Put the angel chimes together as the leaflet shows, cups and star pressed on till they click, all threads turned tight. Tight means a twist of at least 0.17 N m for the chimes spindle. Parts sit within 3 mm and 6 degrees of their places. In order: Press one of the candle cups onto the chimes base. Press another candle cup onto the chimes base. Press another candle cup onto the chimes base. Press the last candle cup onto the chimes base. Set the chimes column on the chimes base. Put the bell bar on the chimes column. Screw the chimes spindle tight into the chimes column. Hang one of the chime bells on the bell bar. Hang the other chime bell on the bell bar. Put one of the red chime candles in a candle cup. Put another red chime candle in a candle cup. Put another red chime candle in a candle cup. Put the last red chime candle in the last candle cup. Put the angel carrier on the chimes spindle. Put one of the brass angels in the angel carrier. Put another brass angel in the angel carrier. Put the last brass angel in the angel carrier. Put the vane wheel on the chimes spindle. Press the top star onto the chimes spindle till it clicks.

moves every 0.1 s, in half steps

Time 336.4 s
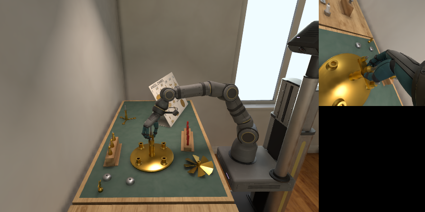C524 R488623438501600501412501452017t513524604i520553605m505555605e585579471

R500498503498644501500t500511497i499497499m500495499
R500498503498644501500t501512496i499495499m500494498
R498498504500644503500t501514495i499494498m500493497
R498498504501638502500t501511497i499495499m500494498
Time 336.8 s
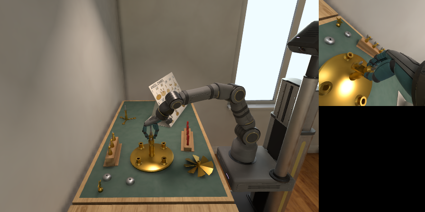C524 R488623438501600499404502529017t513525604i520553605m505555605e587578460

R500498503503614503500t500504499i499498499m500498499
R500498503501582502500t500499500i500501500m500501500
R500498503501532502500t500499500i500502500m500502500
R500498503500486500500t500499500i500502500m500502500
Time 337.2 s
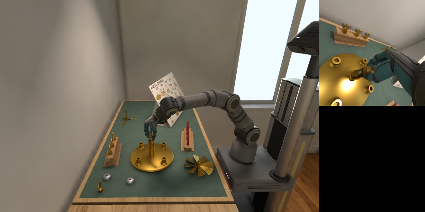C524 R487623438500600500432500574020t512523605i520555605m506557605e579585452

R501498502500436500500t500498500i500503500m500503500
R501500502499398498500t500496500i500505500m500505500
R501500502497372500500t500495500m500503500
R501500502498360501500t500497500
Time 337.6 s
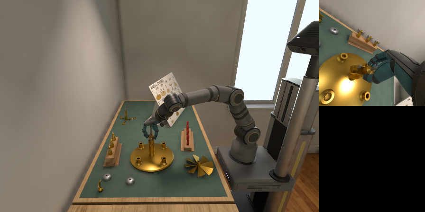C524 R488623438502600500407501536028t512519605i520559605m506561605e586579459

R501498502498356501500
R498498501500356503500t500504500i500497500m500497500e486506571
R497498503497358503500t500506500i500495500m500495500
R497496503497364503500t500506500m500495500
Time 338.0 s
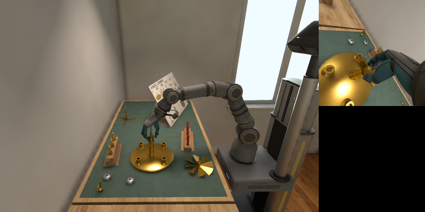C524 R488623438501600502409502458025t513521605i520557605m506558605e586579470

R498496501494386502500t500505500i500495500m500495500
R498496501496418501500t500502500i499495500m500499500
R498498501496466501500t500499500i499495500
R498498501498512501500t500504499i499499499m500498499
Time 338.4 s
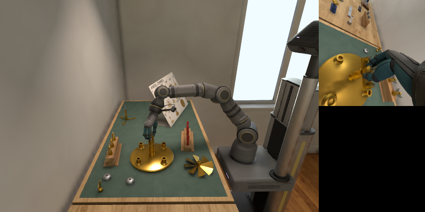C524 R487623438500600500442500418020t513522605i520554606m506556606e576585476

R500500500500564500500t500511497i499496498m499495498
R501500502500602500500t500515496i499495498m499494498
R501498502500628500500t500511497
R500498503498638501500t501512497
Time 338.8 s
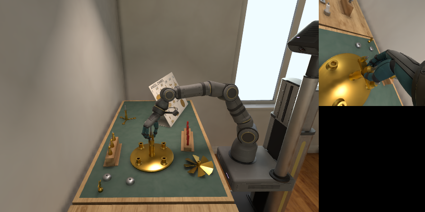C524 R488623438501600501412501452017t512524604i520553605m505555605e585579471

R498498501498642501500t501513497i499494499m500494498
R498498501498644501500t502514496i499493498m500492497
R498498501501644502500t502515495i499492497
R498498504501638502500t501512497i499494498m500493498
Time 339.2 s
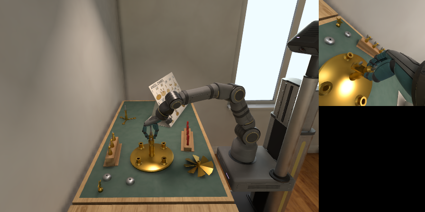C524 R488623438501600499404502529017t513525604i520553605m505555605e587578460

R500498503503614503500t500504499i500498500m500498499
R500498503503584503500t500499500i500501500m500501500
R501498502501548502500t500499500i500502500m500502500
Rt500499500i499503500m500502500
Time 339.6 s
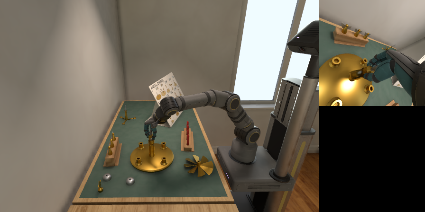C524 R487623438500600500434500575020t512522605i520555605m505556605e578585452

Rt500498500i499503500m500502500
Rt500497500i500503500m500503500
Rt500498500i500502500m500501500
hold
R500500503500492500500t501498500i500503500m500502500
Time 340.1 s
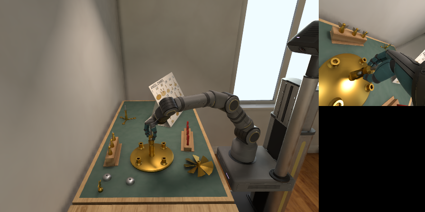C524 R488623438500600500436500577026t512520605i520558605m505559605e578586452

R500500503500476500500i500502500m500502500
R500500503500446500500
R498500501500412500500
R501500502500384500500
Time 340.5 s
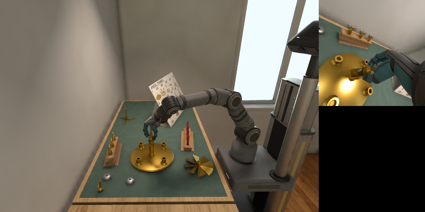C524 R487623438500600500419500559029t513519605i520560605m505561605e582581456

R501500502500366500500
R501498502498358501500
R500498503498356501500
R497498503498356501500t500506500i500495500m500495500e470518571
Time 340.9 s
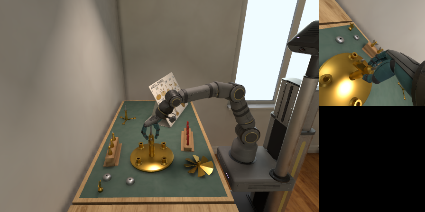C524 R488623438502600501401502487029t513519605i520560605m505561605e588577465

R497498503497358503500
R497496503497374503500t500506500i500495500m500495500
R498496504496402501500t500501500i500494500m500495500
Ri500494500m500495500
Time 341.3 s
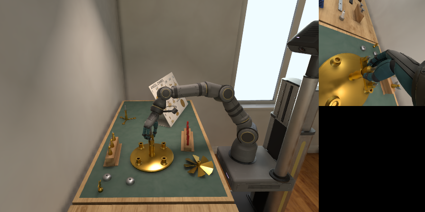C524 R488623438500600501435501424020t514523605i520554606m505555606e579583475

R500498503497490500500i500496500m500499500
R501500502499540498500t499509498i500497499m500498499
R501500502500584500500t500516496i499495498m500495498
R501500502500616500500t501519494i498492497m500492496
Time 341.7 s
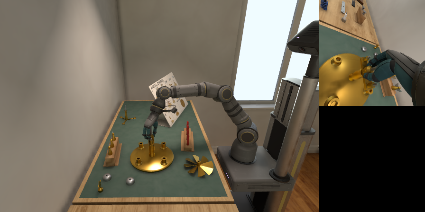C524 R488623438501600500428501431017t513524605i520553606m506555606e581582474

R498498501500634500500
R498498501498640501500t502518494i499491497m499490496
R498498501498644501500i499491497
R500498503500644503500
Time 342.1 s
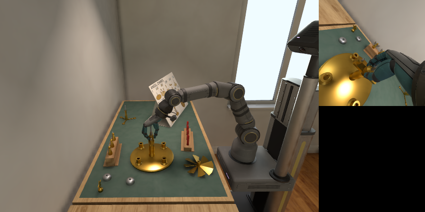C524 R488623438501600500400501500016t513525605i521553605m505555605e588577464

R500498503501642502500
R500498503501626502500t501509498i499496499m500495498
R500498503501600502500t499500500i500499500m501500500
Rt500499500i500501500m500501500
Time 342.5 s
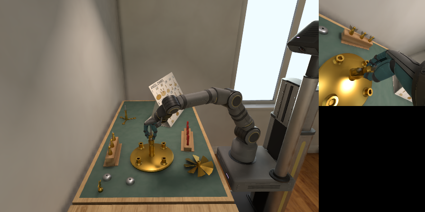C524 R487623438501600499425501566018t513524605i521553606m506555606e581583454

R501498502501510502500t500499500i500502500m500502500
R501498502500460500500t500499500i500503500m499502500
R501498502500416500500t500498500i500503500m500503500
R501500502500384500500t500495500i500506500m500504500
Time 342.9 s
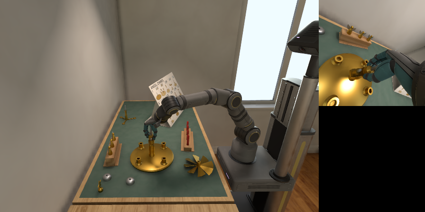C524 R487623438501600500420501559023t512521605i521556606m505558606e582581455

R501500502500366500500i499505500
R501500502498358501500
R498498501498354501500t500499500
R497498503497356503500t500508500i500493500m500494500e470518571
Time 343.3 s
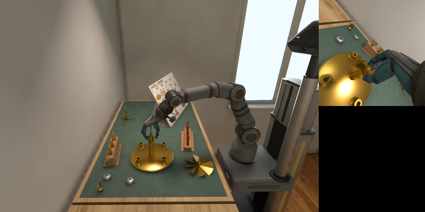C524 R488623438502600501401502487031t512517605i520561606m505561606e588577465

R497496503497358503500i500493500
R497496503497374503500t500507499i500493499m500494499
R498496501497400503500t500502499i500495499m500499499
Rt501507498i499496499m500496499
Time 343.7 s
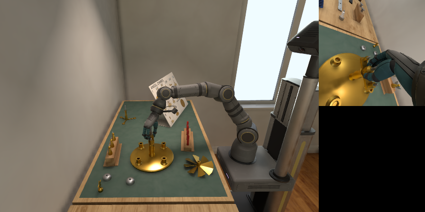C524 R488623438500600501434501425019t513523605i520554605m505556605e579584475

R498498501496490501500t501514496i499494498m500494498
R498498501497538500500t500519494i499493498m500492497
R498498501499584498500
R498498501500616500500m499493497
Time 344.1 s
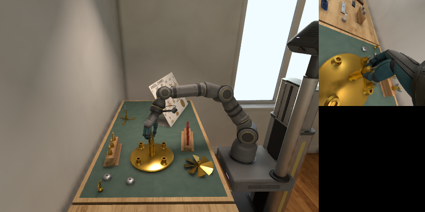C524 R488623438501600500428501430017t513524604i520552605m506554605e580582474

R498498501500634500500t500515496i499495499m499494498
R500498503500642503500t500512497i499496499m499495498
R500498503498644501500
R500498503500644503500t501513496
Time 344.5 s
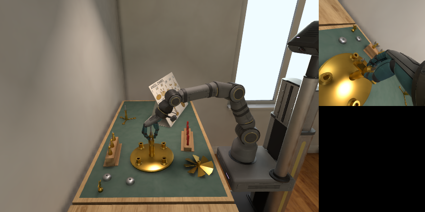C524 R488623438501600500400501500017t512525604i520553605m505555605e588577464

R498498504500642503500t501514496i499494498m500492497
R498498504501626502500t500507498i499497499m500496499
R500498503501600502500t499500500i500499500m499500500
R500498503501566502500t500499500i500501500m500501500
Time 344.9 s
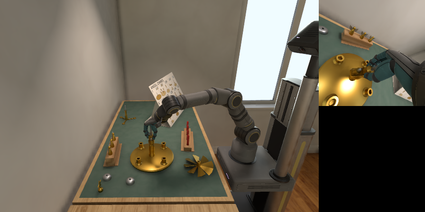C524 R487623438501600500425501566018t512524605i520553605m505555605e581583454

Rt500499500i500502500m500502500
Rt500499500i500503500m500502500
Rt500498500i500503500m500503500
Rt500497500i500503500m500502500
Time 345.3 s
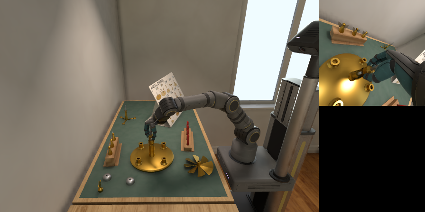C524 R487623438500600500436500577025t512521605i521557606m505559605e578586451

Rt500498500
R501500502500498500500t501498500i500502500
R501500502500484500500t501498500i499503500m500502500
R501500502500464500500
R500500503499428498500
